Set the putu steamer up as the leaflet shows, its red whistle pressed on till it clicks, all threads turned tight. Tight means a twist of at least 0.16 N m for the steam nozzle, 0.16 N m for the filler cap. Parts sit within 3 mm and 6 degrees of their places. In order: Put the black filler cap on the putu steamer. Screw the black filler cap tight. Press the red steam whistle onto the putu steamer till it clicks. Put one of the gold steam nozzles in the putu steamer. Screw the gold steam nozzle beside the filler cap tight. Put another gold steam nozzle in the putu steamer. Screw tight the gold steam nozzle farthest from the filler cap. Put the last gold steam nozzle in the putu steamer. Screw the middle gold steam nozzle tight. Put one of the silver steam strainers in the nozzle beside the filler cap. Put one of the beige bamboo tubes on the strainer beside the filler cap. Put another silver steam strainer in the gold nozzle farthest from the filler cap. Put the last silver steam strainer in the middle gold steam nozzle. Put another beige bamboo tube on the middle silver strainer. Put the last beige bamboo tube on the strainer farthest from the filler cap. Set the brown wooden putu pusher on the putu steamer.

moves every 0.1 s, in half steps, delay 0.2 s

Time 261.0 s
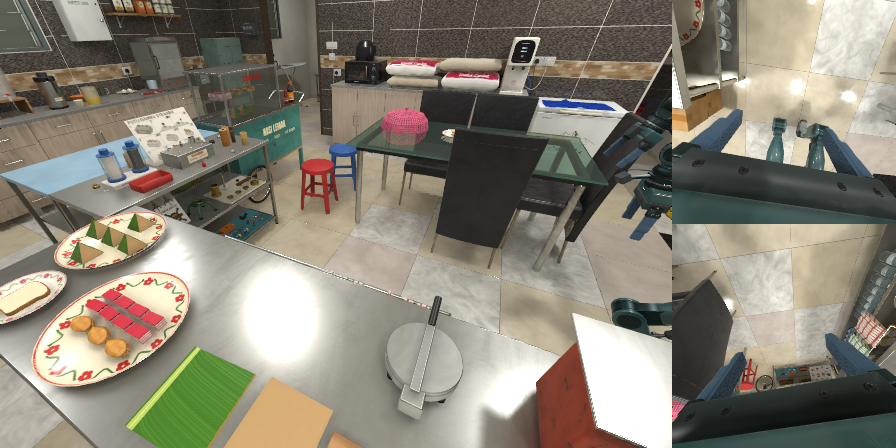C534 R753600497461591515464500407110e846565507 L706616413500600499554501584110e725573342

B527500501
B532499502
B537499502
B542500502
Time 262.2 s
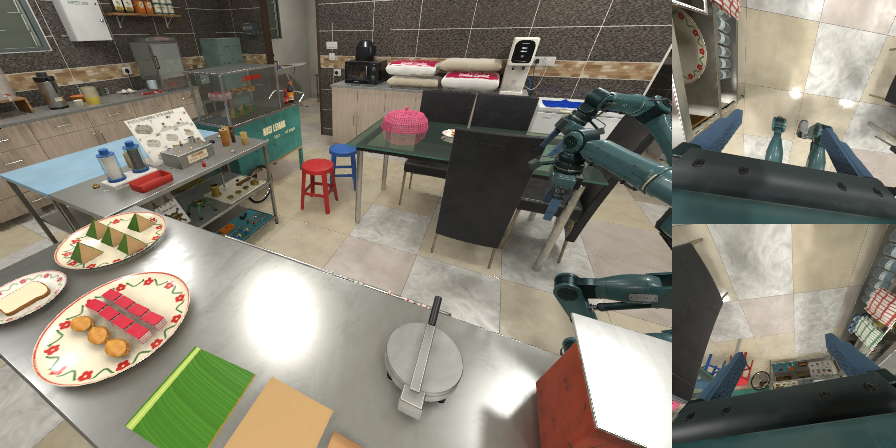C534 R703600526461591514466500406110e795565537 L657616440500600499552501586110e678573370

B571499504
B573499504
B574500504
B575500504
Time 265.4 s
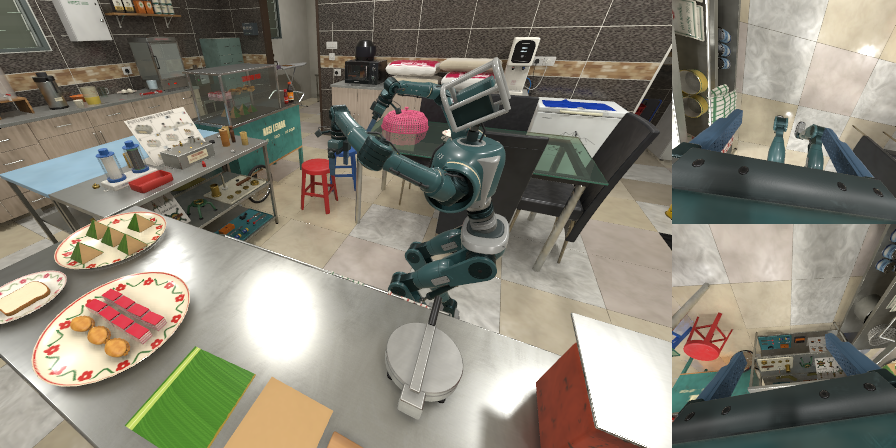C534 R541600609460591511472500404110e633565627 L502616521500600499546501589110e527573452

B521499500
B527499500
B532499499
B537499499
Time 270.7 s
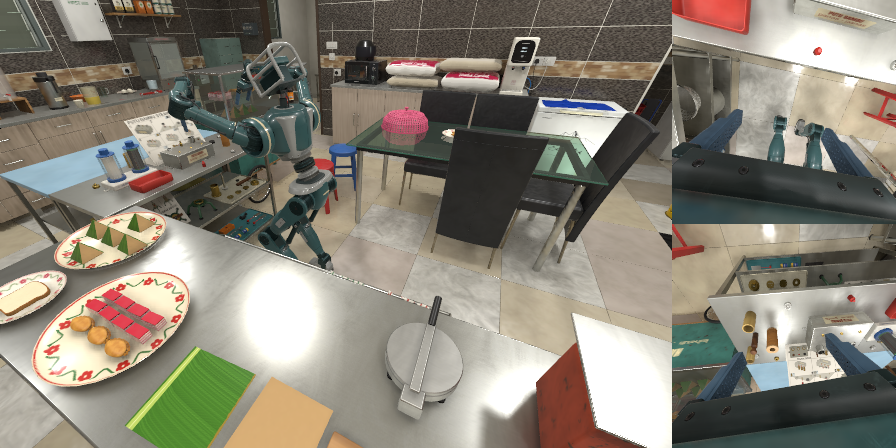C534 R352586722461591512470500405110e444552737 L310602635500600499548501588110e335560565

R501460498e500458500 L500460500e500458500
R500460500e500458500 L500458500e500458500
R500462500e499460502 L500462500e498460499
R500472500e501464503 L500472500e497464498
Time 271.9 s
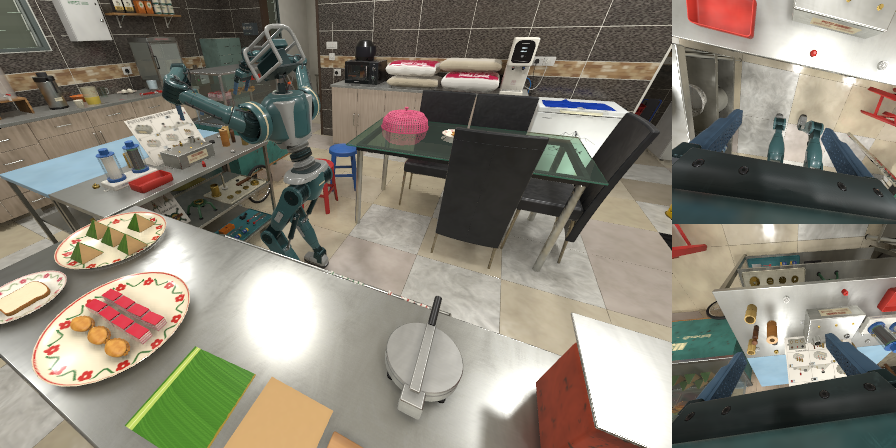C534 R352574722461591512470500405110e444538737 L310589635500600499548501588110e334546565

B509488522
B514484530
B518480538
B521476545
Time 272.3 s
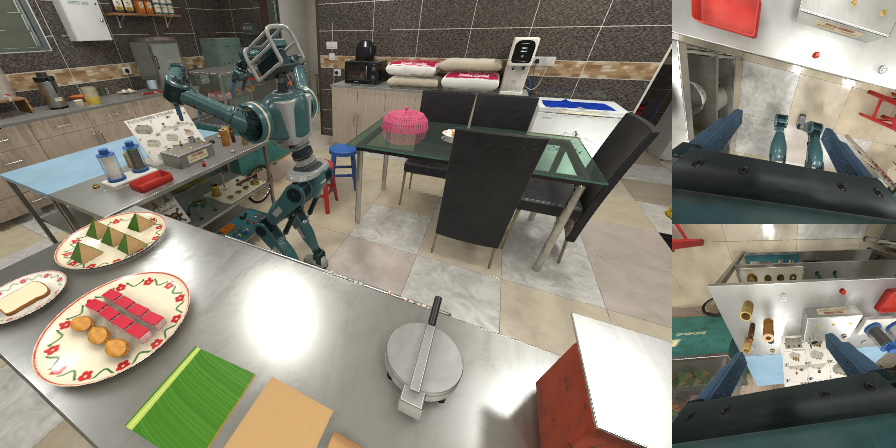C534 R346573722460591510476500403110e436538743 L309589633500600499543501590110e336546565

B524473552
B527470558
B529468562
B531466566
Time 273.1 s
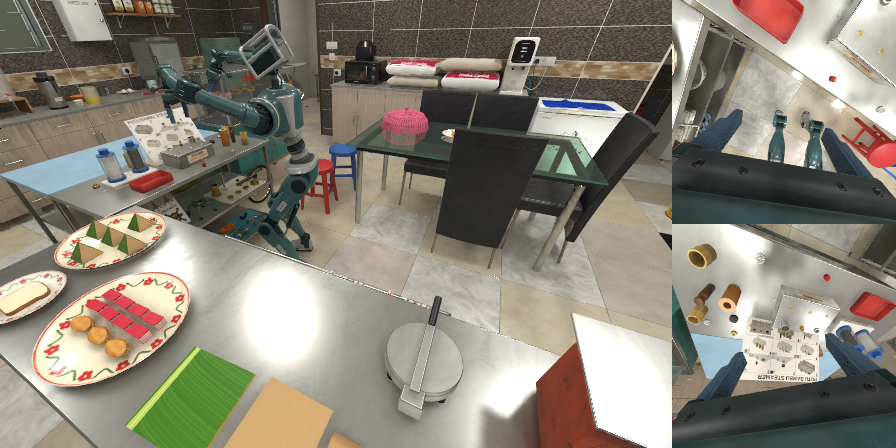C534 R303574716459591495511500401110e381538766 L299589619500600499509501600110e349546565

B531465567
B531467565
B529469561
B526472556
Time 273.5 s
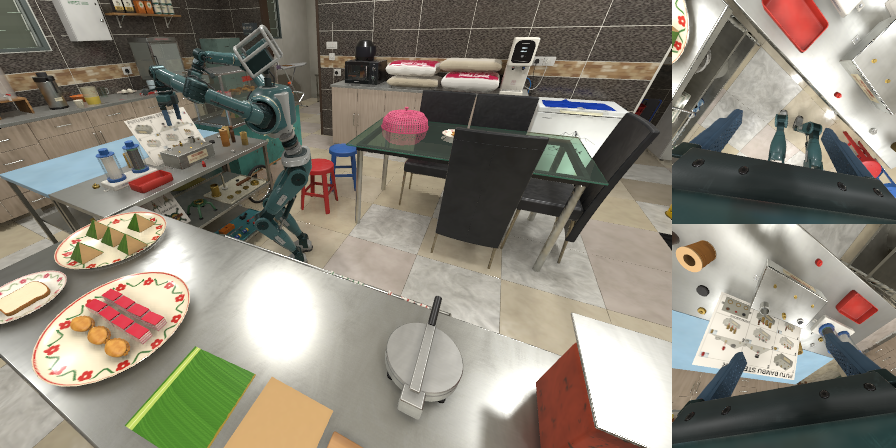C534 R281574706461591487531500405110e347538771 L297589610500600499489501599110e356546567

B523475549
B519478542
B516481535
B512486527
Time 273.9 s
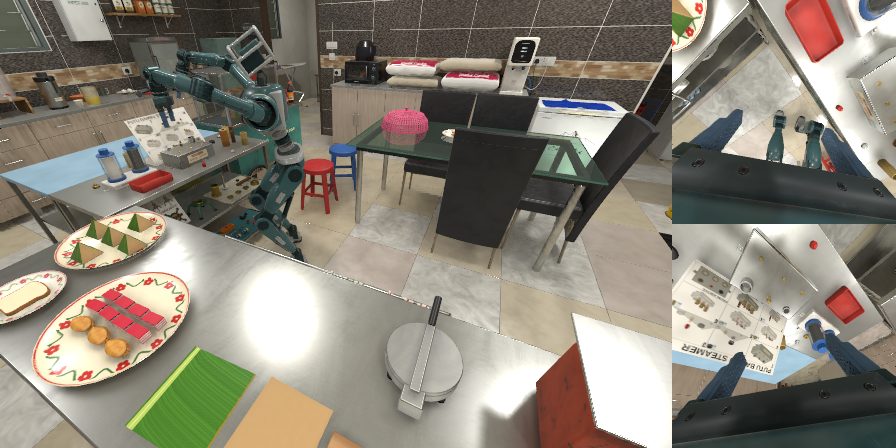C534 R265574695463591482545500410110e321538769 L296589603500600500474501597110e361546569

B508490518
B504495509
hold
hold
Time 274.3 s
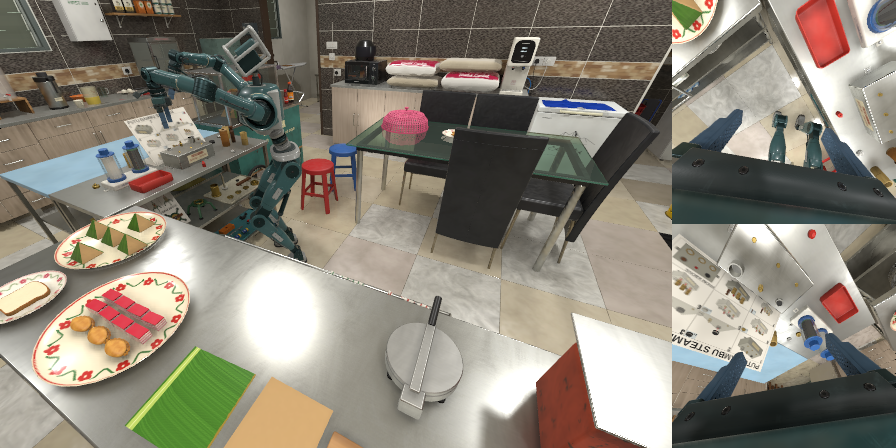C534 R260574690464591479550500413110e311538768 L295589600500600500468501595110e363546571

hold
hold
R501500503500502500460 L502502501
R510500515501506498460 L512508495
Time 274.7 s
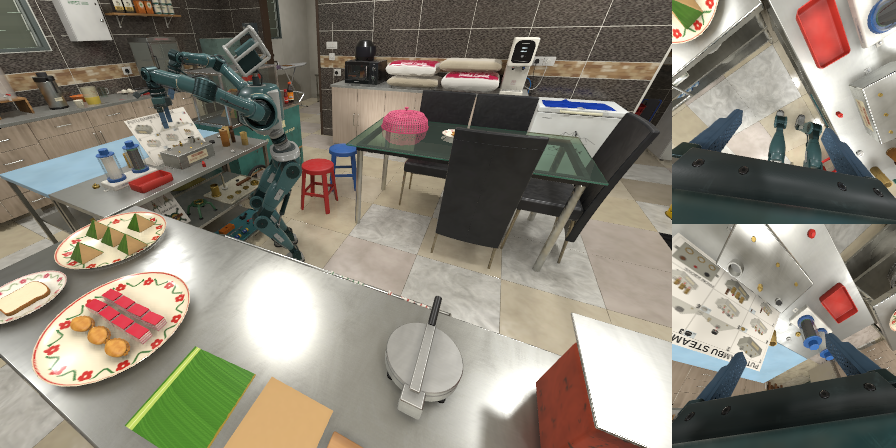C534 R260574690464591479550500413110e311538768 L296589600500600499469501595110e363546570

R523500533501514498460 L526516490
R540500564500530496468 L551532483
R555500590502542492500 L573546477
R559500611503550490500e547514568 L587556471
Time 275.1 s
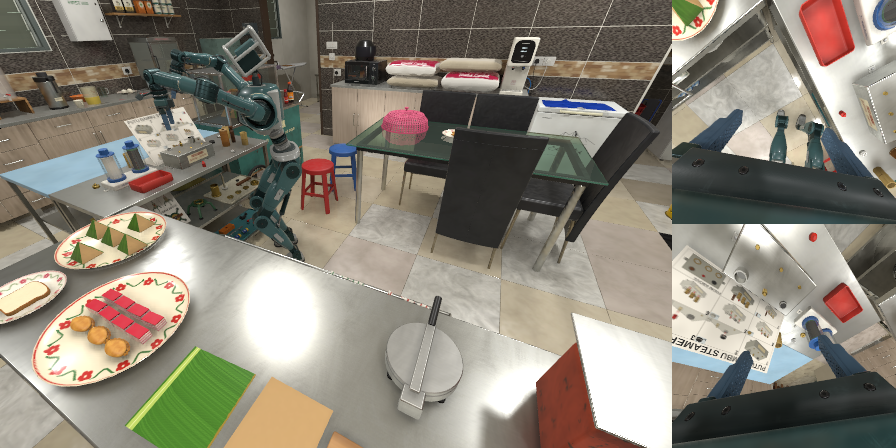C534 R265574697464592484539500408082e315538774 L301593598500600499469501595110e368548566

R550502622502552488500 L595560471500502500500
R534502632501554487500e533548567 L597562467
R517502633500554488500 L597562467
R507502635501554489500 L597562467
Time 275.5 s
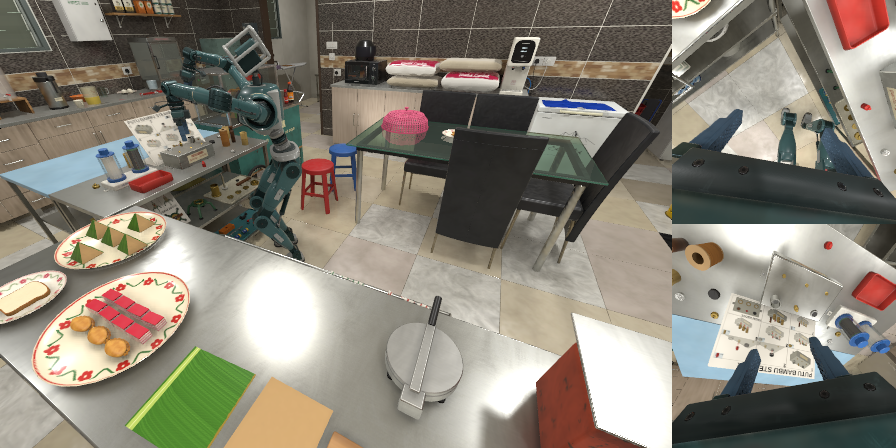C534 R275574723467594498503499400068e323545788 L321606592500600500469500595110e386557555

R504504635500556488500 L598562468
R502518632498558487500 L592560471501502498500
R498538623497560489500 L581554474
R490574595497560489500 L559540481
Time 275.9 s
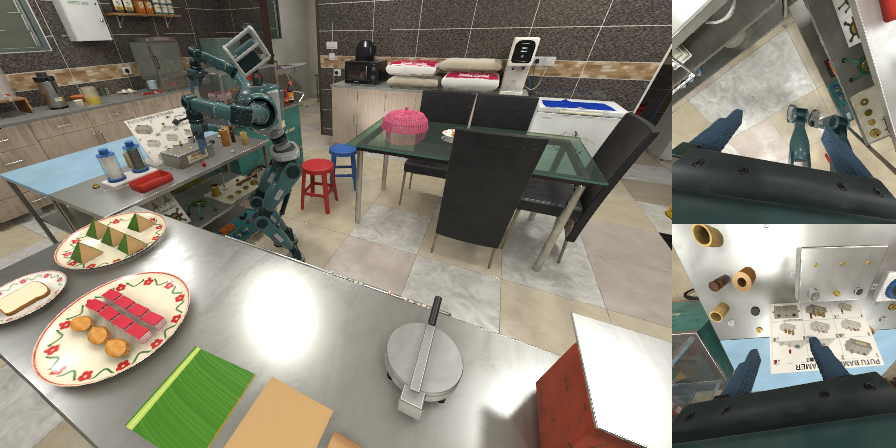C534 R276575751476597508463499407068e329558799 L341619586499600500470500595110e407571550

R484606565497558489500 L539524488
R482622545496556491500 L517510494
R482626536494554494500
R483626534493552496500 L500500500
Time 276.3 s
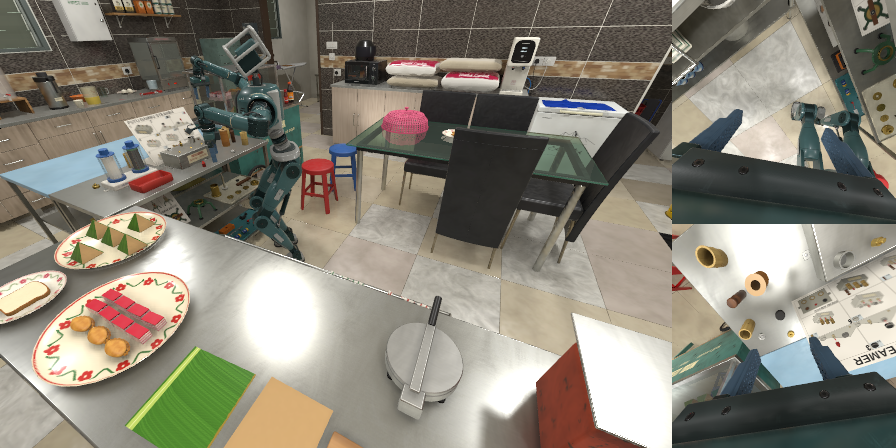C534 R273595766488598513427500431068e332571804 L351625583500600500470500596110e418579551

R481624533491552495500
R481624533491552495500
R481624530492552498500
R482624531491552500500
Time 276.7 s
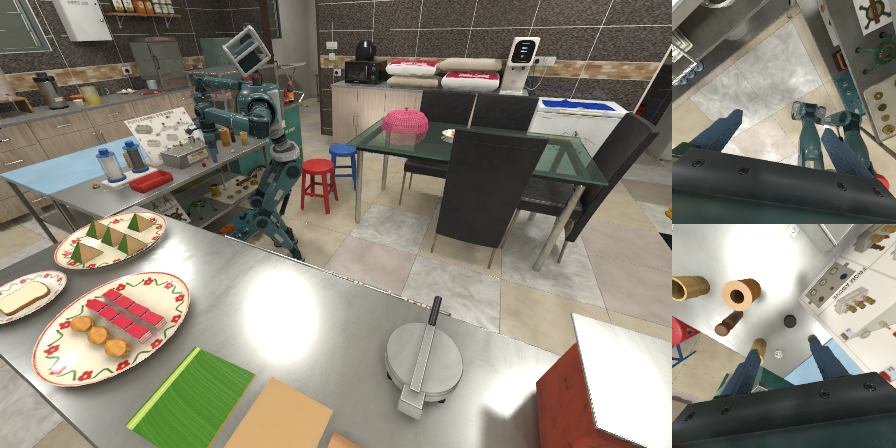C534 R269622773497599510407500464068e334579806 L351625583500600500470500596110e418579551

R480622532491552500500
R481618530490550501500
R480608528492546502500e483508493 Le501500498
R486580522494534503500e484508496
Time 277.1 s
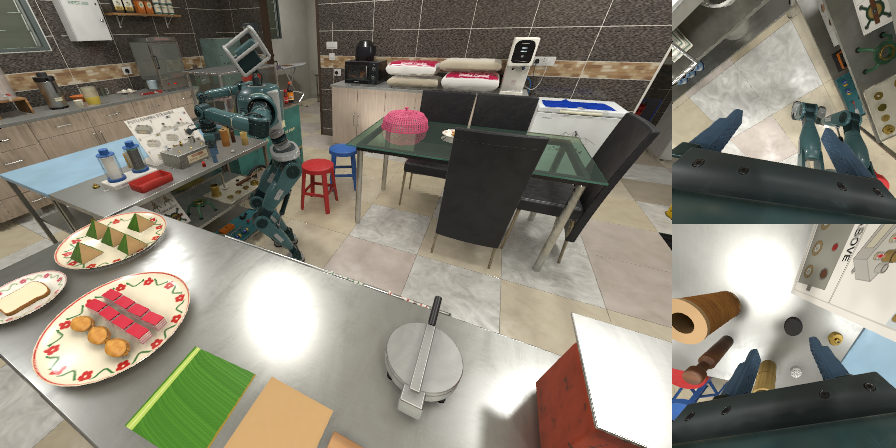C534 R265648780501600504400501502068e333581806 L351625583500600500470500596110e418579551

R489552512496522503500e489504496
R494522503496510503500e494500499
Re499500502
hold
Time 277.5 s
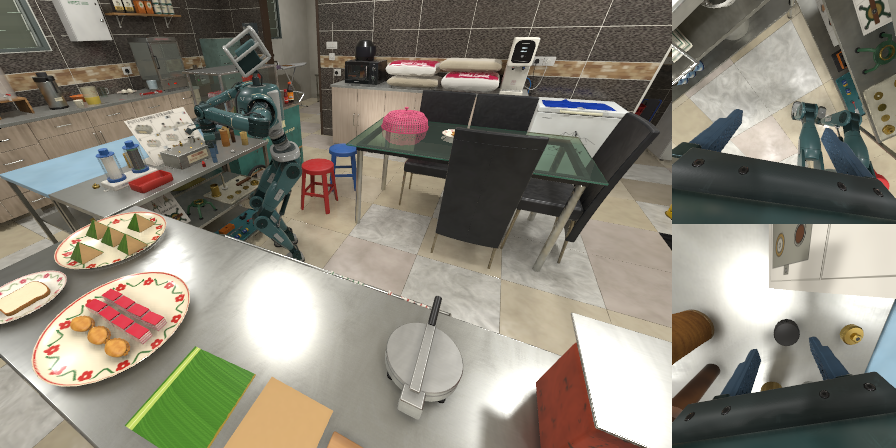C534 R263661783500600500402500521068e330582804 L351625583500600500470500596110e418579551

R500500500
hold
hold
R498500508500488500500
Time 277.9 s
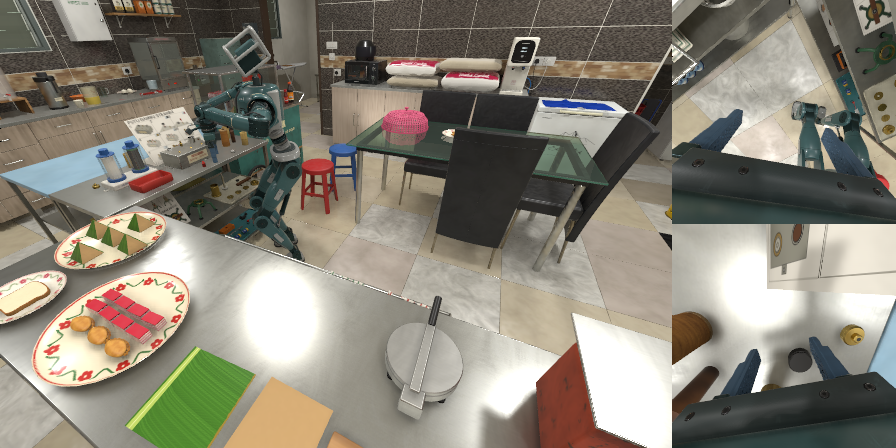C534 R262661783500600500402500520068e331582805 L351625583500600500470500596110e418579551

R496502516500472500500
R492504530501450498500
R491504541501434498500
R492502535500442500500
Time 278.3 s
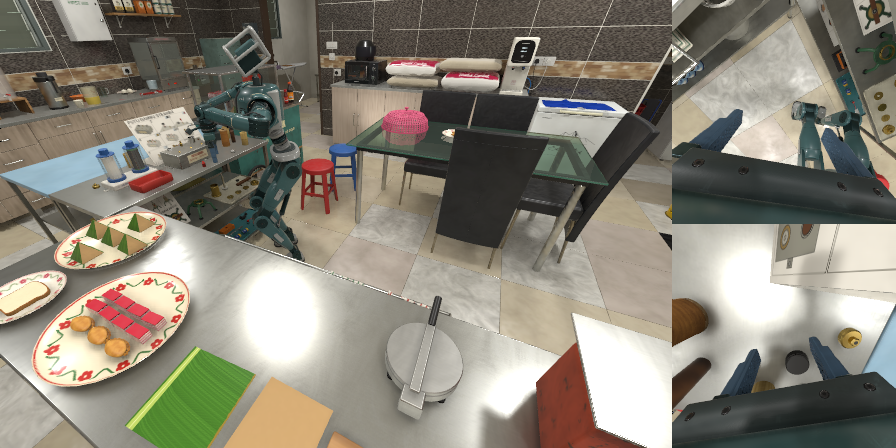C534 R262661786500600500400500500068e330582804 L351625583500600500470500596110e418579551

R496502523500460500500
R498500512502480501500
R498500503
R498500499500500500500
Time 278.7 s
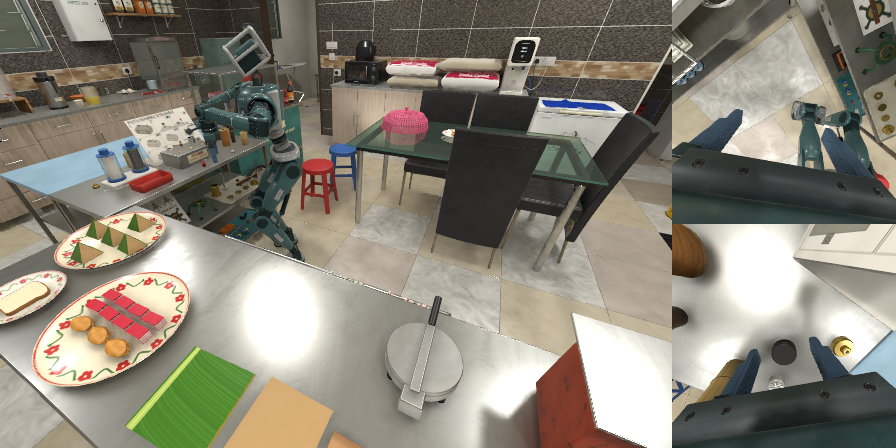C534 R260662792500600500405500469068e330583804 L351625583500600500470500596110e418579551

hold
hold
R501508510
R501516519
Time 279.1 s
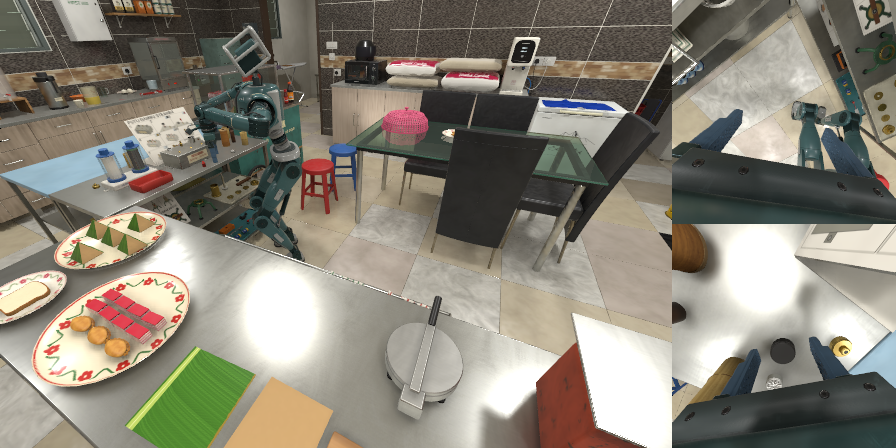C534 R260662792500600500405500469068e330583804 L351625583500600500470500596110e418579551

R500528525
R500536525
R500534516
R501526507
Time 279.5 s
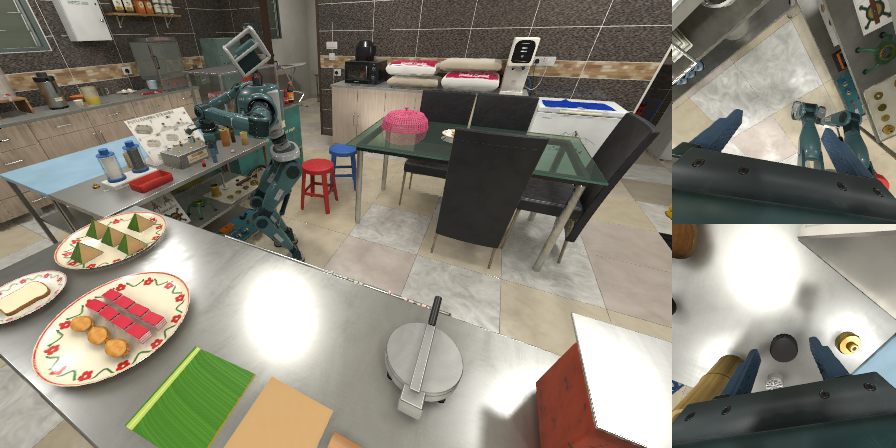C534 R260667796500600500405500469068e329583804 L351625583500600500470500596110e418579551

R500514500
hold
hold
R500500500500500500460
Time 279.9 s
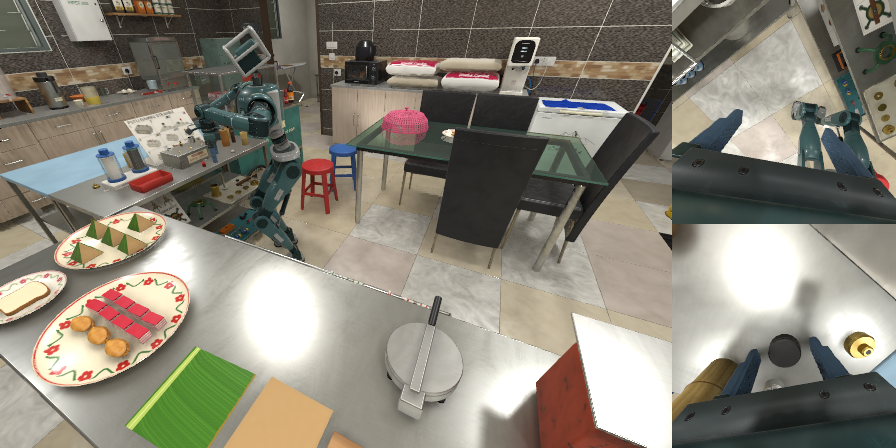C534 R260671797500600500405500469068e328583803 L351625583500600500470500596110e418579551

hold
hold
hold
hold
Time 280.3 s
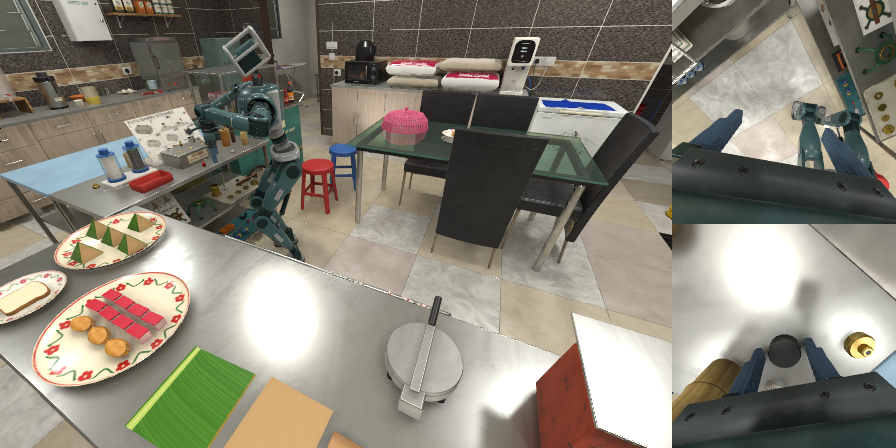C534 R260671797500600500405500469046e328583803 L351625583500600500470500596110e418579551

hold
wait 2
R500484500
R499464493500496500500
R500444463500486500500
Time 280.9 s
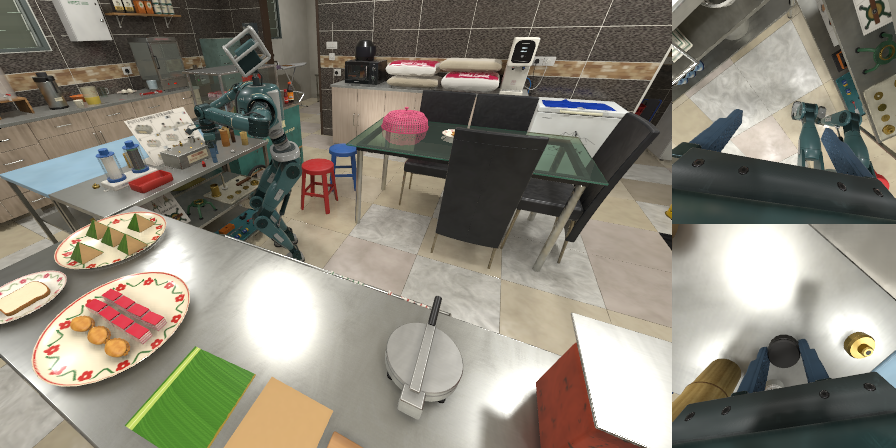C534 R260670797500600500405500469041e328583803 L351625583500600500470500596110e418579551

R502432432500474500500
R502430407500464500500
R501432393500458500500
R502436386499454497500
